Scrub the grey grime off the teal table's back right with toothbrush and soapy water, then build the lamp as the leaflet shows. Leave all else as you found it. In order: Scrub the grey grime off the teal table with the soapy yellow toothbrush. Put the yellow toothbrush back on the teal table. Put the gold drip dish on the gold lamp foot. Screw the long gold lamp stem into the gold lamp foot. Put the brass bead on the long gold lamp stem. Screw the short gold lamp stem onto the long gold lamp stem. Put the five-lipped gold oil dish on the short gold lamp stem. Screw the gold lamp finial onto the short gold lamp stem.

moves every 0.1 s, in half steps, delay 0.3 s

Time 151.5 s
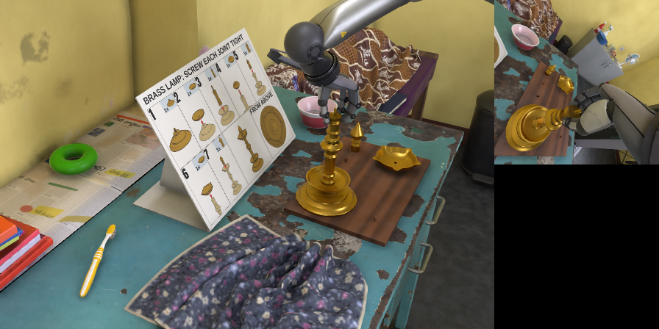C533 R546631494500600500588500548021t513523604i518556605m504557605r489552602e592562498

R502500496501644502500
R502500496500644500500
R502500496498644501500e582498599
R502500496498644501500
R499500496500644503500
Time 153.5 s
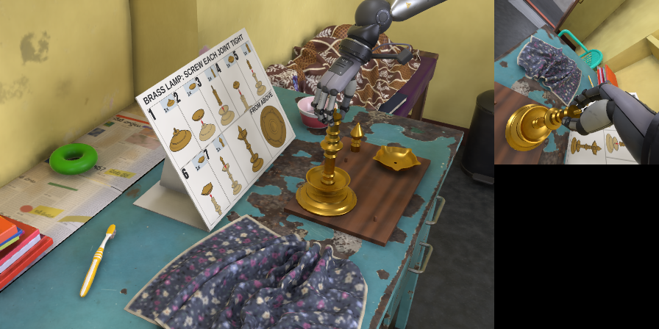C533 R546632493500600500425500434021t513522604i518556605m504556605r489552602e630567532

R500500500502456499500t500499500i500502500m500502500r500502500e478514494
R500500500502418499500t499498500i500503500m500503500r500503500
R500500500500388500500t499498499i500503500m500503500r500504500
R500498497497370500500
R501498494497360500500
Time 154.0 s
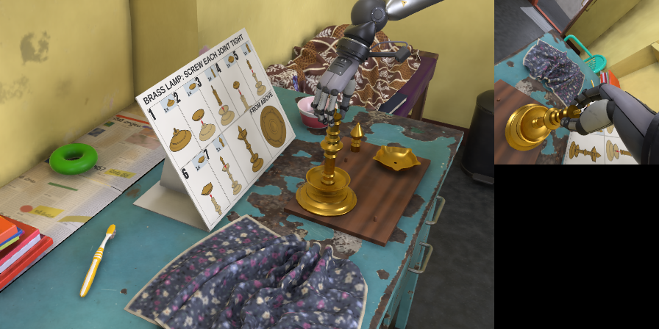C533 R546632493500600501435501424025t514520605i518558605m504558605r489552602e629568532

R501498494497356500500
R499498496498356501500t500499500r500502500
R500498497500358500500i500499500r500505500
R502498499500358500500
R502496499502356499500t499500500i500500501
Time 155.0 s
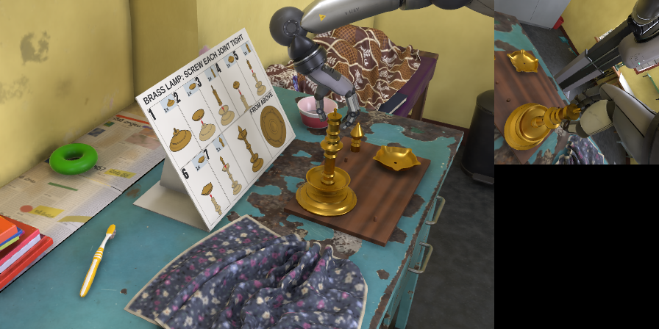C533 R546632493500600499598500481030t513518604i518560606m504560605r489561602e593569502

R499498498502358499500
R499498498500358500500
R500498497500358500500
R502496496500358500500
R502496496500358500500
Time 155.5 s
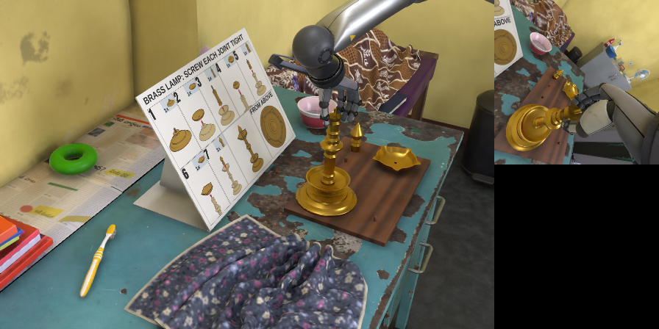C533 R546632494500600500562500578030t512518604i518561605m504560605r489561602e594561501

R502498496500358500500
R502498493500358500500
R504498495500358500500
R504498495500358500500
R504498495501388502500
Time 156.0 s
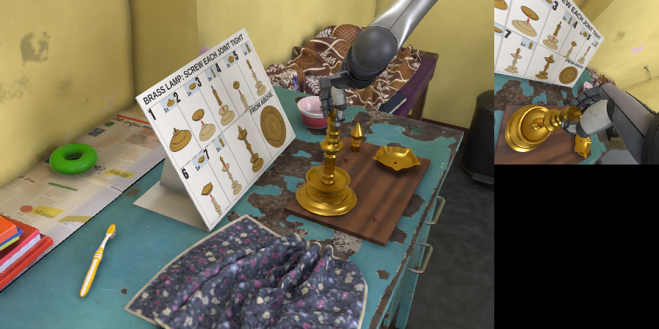C533 R545632494500600500460500592030t512518604i518561605m504560605r489561602e606555514

R502498496500434503500
hold
hold
hold
Rm500499500r500499500
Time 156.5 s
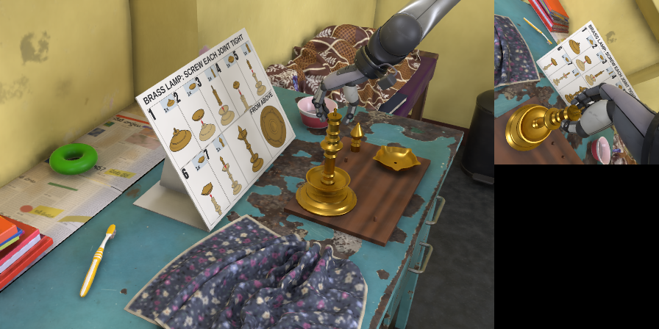C533 R546631493500600500406500533030t512518604i518561605m504560605r489561602e624561528

Rt500504500i500496500m500495500r500494500
hold
Ri500495500m500495500r500494500
Rt500499500i500495500m500499499r500494500
Ri500495500r500494500
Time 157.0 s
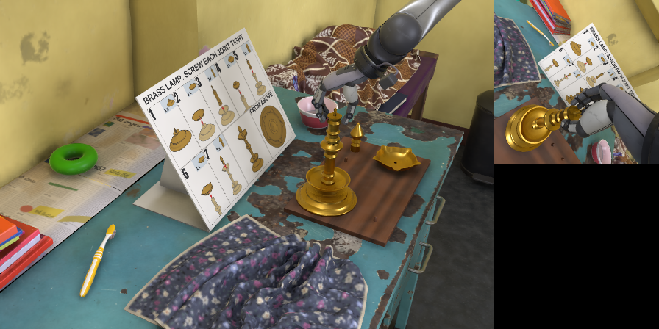C533 R546631493500600500405500532026t512519604i518559605m504558606r489558602e625562529

Rt500505499i500498499m500497499r500497500
Rt501513497i500496498m500495499
Rt501516497i499495498
Rt501514497i499494499
R500498497500502500500i499493498m500494498
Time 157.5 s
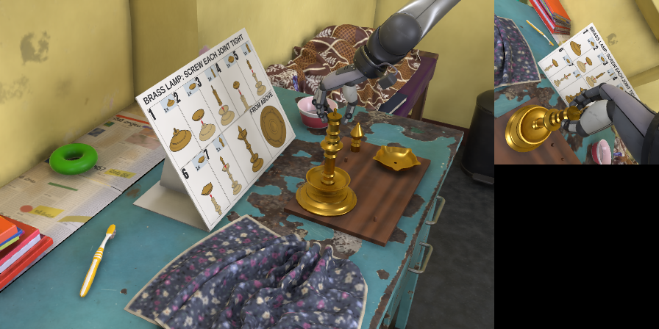C533 R546632493500600500405500532024t512520604i518555605m503556605r489550602e625562529

R499500498502534499500e474490485
R498500501502580499500
R498500501502618499500i500493498
R498500501501636502500
R500500500501642502500t501515496i500492498
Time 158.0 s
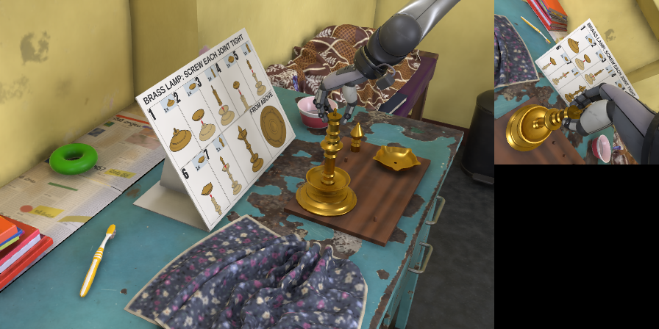C533 R546632493501600500409501542021t513522604i517555605m503556605r489550602e624562528

R500500500501642502500t501517495i500491498
R501500502501642502500t501519494i499490497m501493498
R503500500503642500500
R503500500500644500500i499491497
R504500499500644500500
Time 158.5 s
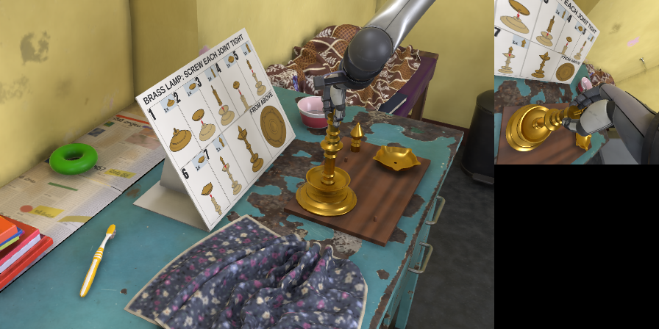C533 R545632494500600500490500599021t512521604i518555605m503555605r489550602e605555512

R503500498500642500500
R503500498500642500500
R505500496500642500500
R505500496500642503500
R503500498500642503500
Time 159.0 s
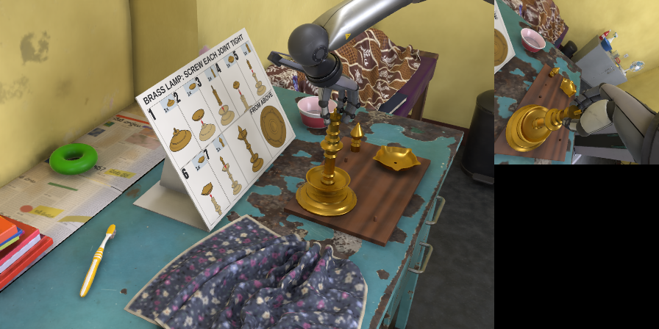C533 R546632494500600500583500555021t512522604i518555605m504556606r489550602e594562500

R503500498498644501500
R502500496498644501500
R502500496500644500500
R502500496500644500500
R499500496498644501500
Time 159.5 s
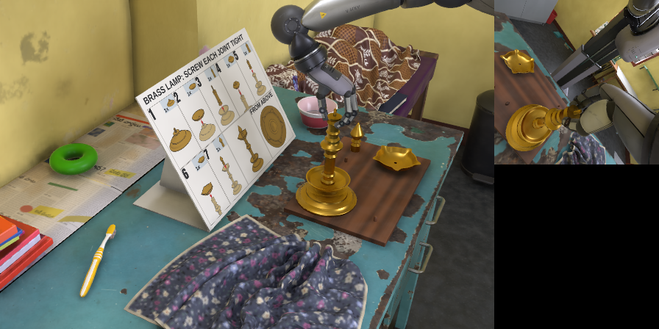C533 R546632494500600500588500452021t513522604i518555605m504556606r489550602e594569503

R499500496500644503500
R499500496500644503500
R499500496498638501500
R498500497498628501500
R498500497497610502500
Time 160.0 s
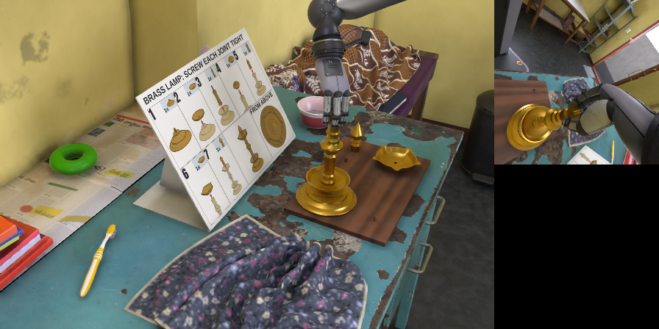C533 R547632493501600502499502400021t513522604i518555605m504556606r489550602e611567522

R498498497498574504500
hold
hold
hold
hold
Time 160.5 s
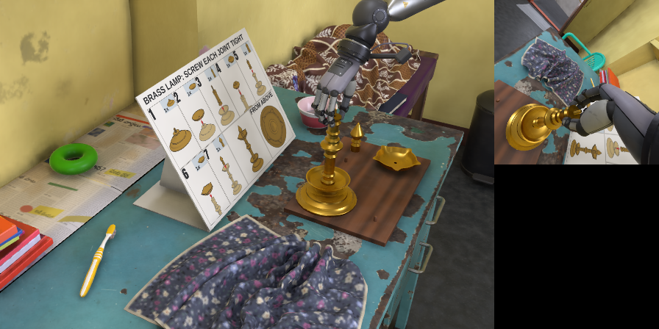C533 R546632493500600501426500432021t513522604i518555605m504556606r489550602e629568532

Rt501517495
R499500498500498500500t500508498i500495499m500497499
R499500498500490500500t500499500i500501500m500501500
R500500500502456499500t500498500i500502500m500502500r500502500e477508492
R500500500502420499500t500498500i500503500m500503500r500504500
R500500500500390497500t499497500i500503500m500503500r500504500
R500498497497374500500
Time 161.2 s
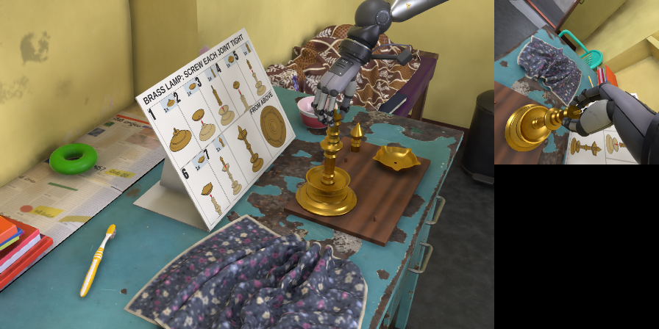C533 R546632493500600500426500433022t513521604i518556605m504556606r489550602e630568532

R502496496497366500500
R502496496497364500500
R500498497498364501500m500501500r500505500
R500498497498364501500t500501500r500506500
R499498498500364500500
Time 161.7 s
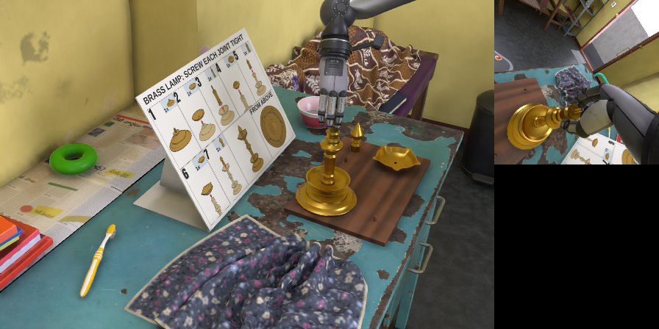C533 R546632494501600501494501400030t513518604i518560605m504560606r489555602e615567524

R500498500502364499500m500500499
R500498500502364499500
R500498500503364500500
R500496503503364500500
R498496501503362500500
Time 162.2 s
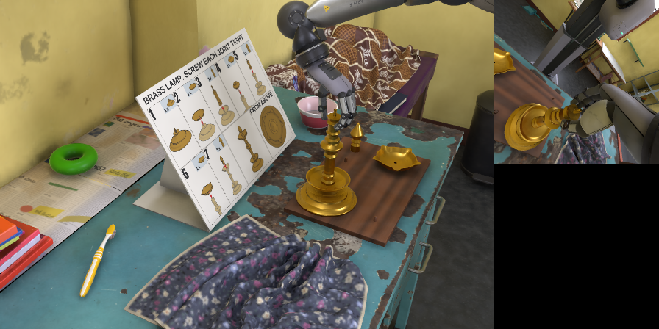C533 R546632493499600499583500444030t513518604i518560605m504561606r489560603e596569506

R498496501503364500500
R499498498503364500500
R499498498500364500500
R499498496500364500500
R499498496500366500500
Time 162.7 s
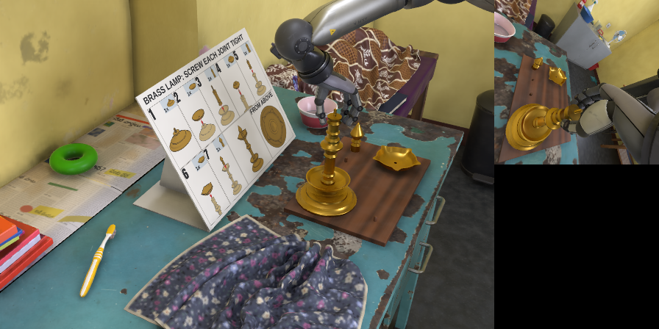C533 R546632494500600500590500543029t513518604i518560605m504561605r489561603e592565499

R501496494500366500500
R502498493500366500500
R502498493500364500500
R504498492500364500500
R504498492500366500500
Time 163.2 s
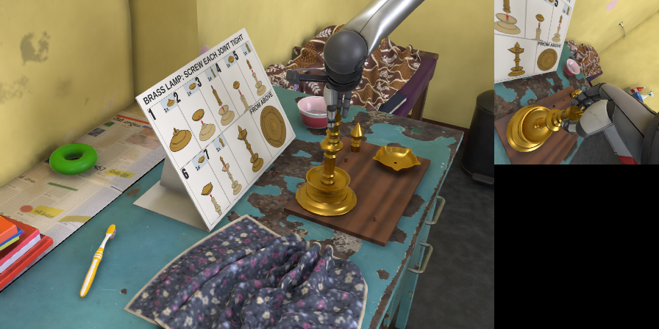C533 R545632494500600500510500600029t513518604i518560605m504561605r489561603e600556507

R504498492501398502500
R502498493501442502500
hold
hold
hold
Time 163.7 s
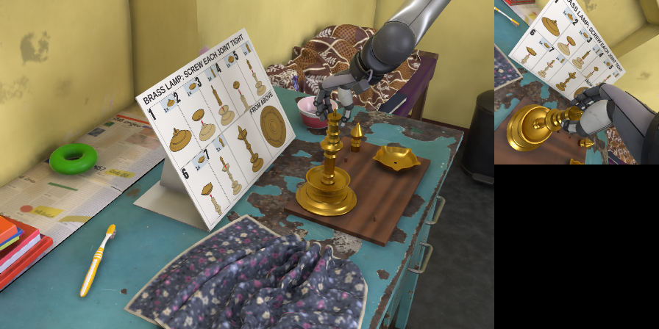C533 R545632493501600500422501563029t513518604i518560605m504561605r489561603e617557523

hold
hold
hold
R500500500
hold
